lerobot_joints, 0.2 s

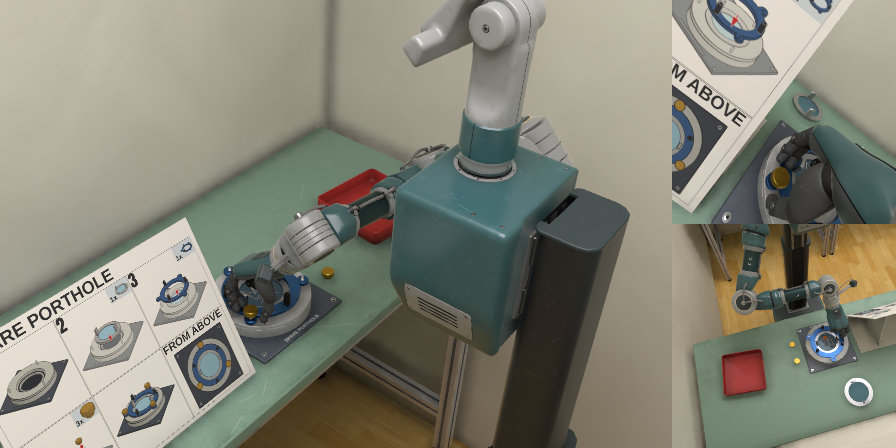R joints 48 29 -82 119 15 -85 82, 438 42 64, 1 9 -100, 100 8 2, 40, tips 15 19 124, 23 74 125, 6 74 126, -10 40 66, -21 39 59. Torso joints 792. Base. Camera -365 870 1112, 48 -64 -60, -78 -62 3
{"j1.pos": 47.7, "j2.pos": 29.3, "j3.pos": -81.7, "j4.pos": 119.0, "j5.pos": 14.8, "j6.pos": -84.5, "j7.pos": 81.9, "grip.pos": 42, "thumb_x.pos": 14.7, "thumb_y.pos": 19.1, "thumb_z.pos": 124.5, "index_x.pos": 23.3, "index_y.pos": 74.0, "index_z.pos": 125.5, "middle_x.pos": 6.0, "middle_y.pos": 74.0, "middle_z.pos": 125.6, "ring_x.pos": -9.8, "ring_y.pos": 40.1, "ring_z.pos": 65.7, "little_x.pos": -21.2, "little_y.pos": 38.6, "little_z.pos": 59.5, "t1.pos": 791.9, "forward.pos": 0.0, "left.pos": 0.0, "turn_left.pos": 0.0}

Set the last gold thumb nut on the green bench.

{"j1.pos": 47.8, "j2.pos": 29.2, "j3.pos": -81.7, "j4.pos": 119.2, "j5.pos": 14.7, "j6.pos": -84.7, "j7.pos": 81.9, "grip.pos": 42, "thumb_x.pos": 14.7, "thumb_y.pos": 19.1, "thumb_z.pos": 124.5, "index_x.pos": 23.3, "index_y.pos": 74.2, "index_z.pos": 125.5, "middle_x.pos": 6.2, "middle_y.pos": 74.3, "middle_z.pos": 124.9, "ring_x.pos": -9.9, "ring_y.pos": 40.0, "ring_z.pos": 65.3, "little_x.pos": -20.9, "little_y.pos": 38.6, "little_z.pos": 59.5, "t1.pos": 791.9, "forward.pos": 0.0, "left.pos": 0.0, "turn_left.pos": 0.0}
